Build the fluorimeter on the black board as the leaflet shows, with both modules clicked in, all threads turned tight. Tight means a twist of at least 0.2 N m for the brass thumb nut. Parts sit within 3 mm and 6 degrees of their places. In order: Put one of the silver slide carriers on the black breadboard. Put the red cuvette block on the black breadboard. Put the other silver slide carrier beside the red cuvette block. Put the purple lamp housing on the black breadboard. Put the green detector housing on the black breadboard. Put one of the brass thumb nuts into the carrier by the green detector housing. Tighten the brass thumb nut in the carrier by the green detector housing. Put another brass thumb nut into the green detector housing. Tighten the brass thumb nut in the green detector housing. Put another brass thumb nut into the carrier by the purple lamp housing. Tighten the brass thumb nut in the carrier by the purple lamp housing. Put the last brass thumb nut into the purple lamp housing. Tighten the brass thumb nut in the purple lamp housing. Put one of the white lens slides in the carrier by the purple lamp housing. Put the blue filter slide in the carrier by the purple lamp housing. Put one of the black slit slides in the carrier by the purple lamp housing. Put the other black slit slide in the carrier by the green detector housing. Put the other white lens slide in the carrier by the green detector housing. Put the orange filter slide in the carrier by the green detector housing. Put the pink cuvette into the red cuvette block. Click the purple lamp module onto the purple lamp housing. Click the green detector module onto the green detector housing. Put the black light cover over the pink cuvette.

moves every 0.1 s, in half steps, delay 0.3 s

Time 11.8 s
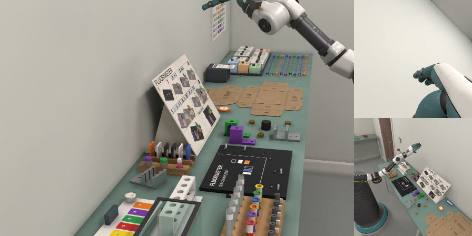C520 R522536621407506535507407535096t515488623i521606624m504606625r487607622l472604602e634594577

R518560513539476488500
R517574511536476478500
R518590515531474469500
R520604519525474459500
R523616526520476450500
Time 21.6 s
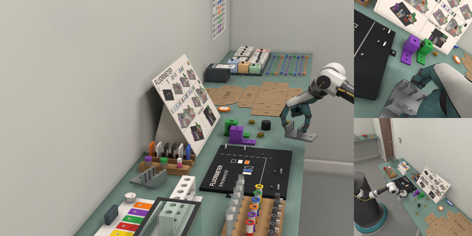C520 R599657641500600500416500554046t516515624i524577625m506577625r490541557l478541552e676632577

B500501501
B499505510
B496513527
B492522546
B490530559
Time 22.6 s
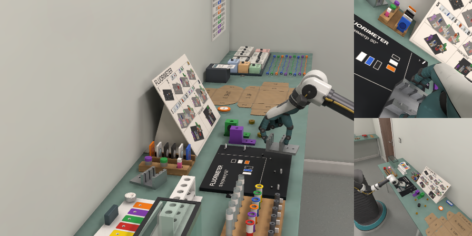C520 R574656609500600500407500538046t516515624i524577625m506577625r490542556l478542551e663632563

hold
hold
hold
hold
hold
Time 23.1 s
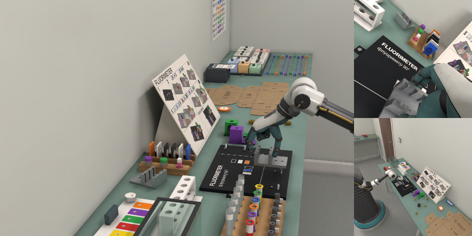C520 R563657590500600500404500528046t516515624i524577625m506577625r490542556l478542551e654632551

hold
hold
hold
R502496499
hold
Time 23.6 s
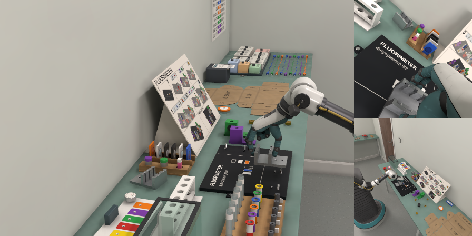C520 R563657591500600500404500528046t516515624i524577625m506577625r490542556l478542551e654632551

Rt501529493r500501499
hold
hold
hold
R497504499
R496512500
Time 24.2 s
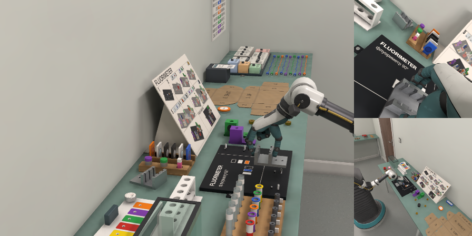C520 R563657591500600500404500528046t515515624i524576625m506577625r490543556l478542551e654632551

R496516500499498498500
R498512496
R501510497
R501508497
R504512498
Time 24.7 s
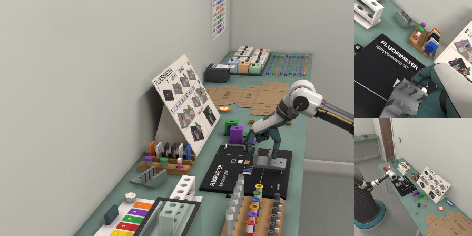C520 R563659591500600499404500528046t515515624i524576625m506577625r490543556l478542551e654632551

R502514499
R503520496
R501520497
R501514497
hold
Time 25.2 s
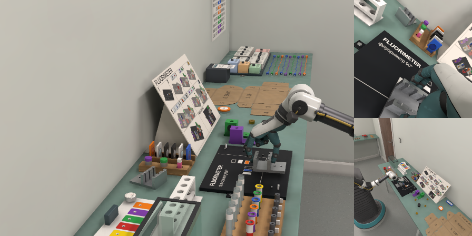C520 R563663591501600499404501527046t515515624i524576625m506576625r490543556l478542551e655633551

hold
Rt501523496i499489498m500489497
R498496496t500508499i500496499m500496499
R498494496t500499500i500501500m500501500
R498488496t500497500i500503500m500503500
R501472497t500496500i500505500m500505500
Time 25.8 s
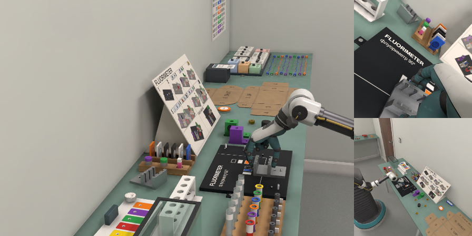C520 R563666591500600499404501527046t515515624i524576625m506576625r490543556l478542551e655633551

R503452496t500495500i500507500m500507500r500500503l501498502
R506432494500498500500t500497500i500505500m500505500r500499503l500499503
R513420491500494500500t501500500r500498507l501498506
R531424478500480500500r500499503l500499504
R553440464500468500500t500502500r500500502
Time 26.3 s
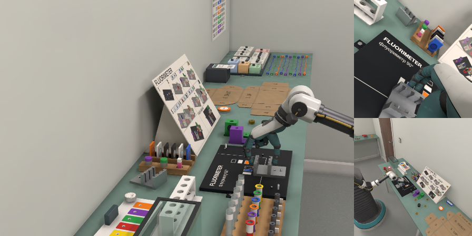C520 R562662591501600499404501527057t515509624i524581625m506582625r490543556l478541551e654632551

R569464455500460500500r500500502l500500502
R574482452500458500500
R574496452500458500500r500500502
R573500451500458500500r500500502l501500501
R572500452500458500500
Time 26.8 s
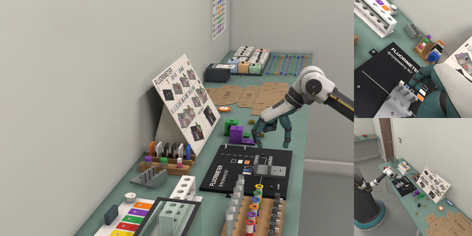C520 R570648585500600500401500511060t515509624i524584625m506584625r490541562l478540557e658634553

R570500453500458500500l500500501
R563500456500462500500r500499501
R551500465499470498500
R530498476497482499500
hold
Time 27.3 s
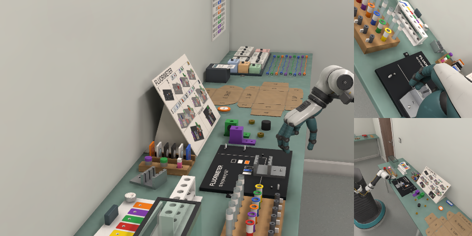C520 R587647575500600501403500477059t515510624i524584625m506584625r490541565l479539559e674637557

hold
R499498498
hold
B501501503
B503503511
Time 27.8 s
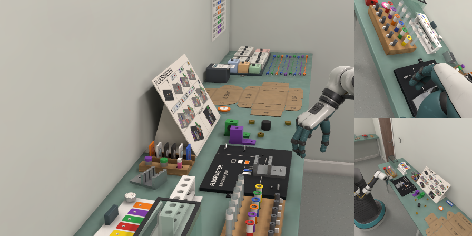C520 R594647570500600500407499464059t515510624i524584625m506584625r490540566l478539559e681638559

B506506524
R495498496502500499500 B509510538
B512514550
B514517560
B516519568
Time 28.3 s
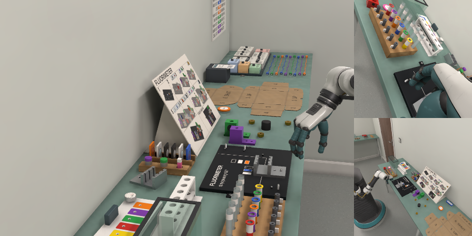C520 R591647567499600499408499461059t515510624i524584625m506584625r490540566l478539559e677638559

B517521575
B518523580
B518523581
B518523581
B518522579
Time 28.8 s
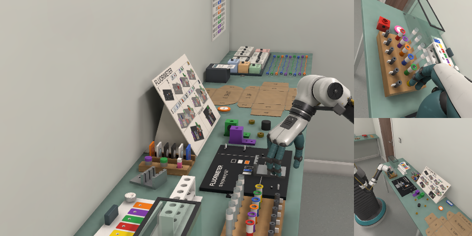C520 R567647539500600500418500442059t515510624i524584625m506584625r490540566l478539559e653638549

B517521575
B515519567
B513516558
B511513549
B509509537
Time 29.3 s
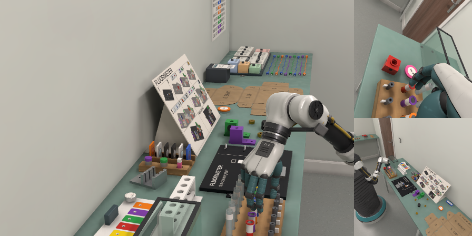C520 R547647497500600500438500422059t515510624i524584625m506584625r490540566l478539559e627638531

R503498501 B506506523
R503498501 B503503509
hold
hold
hold
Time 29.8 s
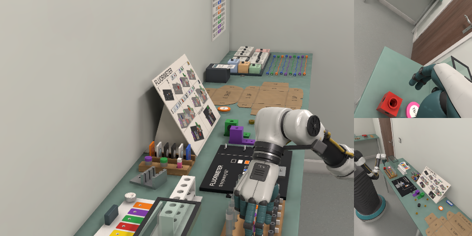C520 R541647471500600500451500413059t515510624i524584625m506584625r490540566l478539559e615638518

hold
hold
hold
hold
hold
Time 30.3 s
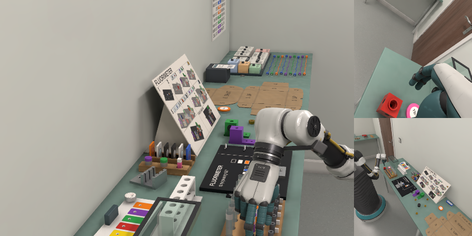C520 R541647471500600500451500413059t515510624i524584625m506584625r490540566l478539559e615638517

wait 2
R503530496
R504562495
R506588494
R504586495
R503578496
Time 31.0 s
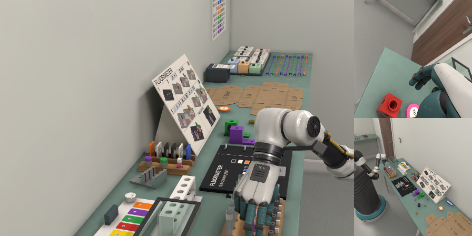C520 R541648471500600500451500413059t515510624i524584625m506584625r490540566l478539559e615638517

R502560499
R502534499
R502514499
hold
hold
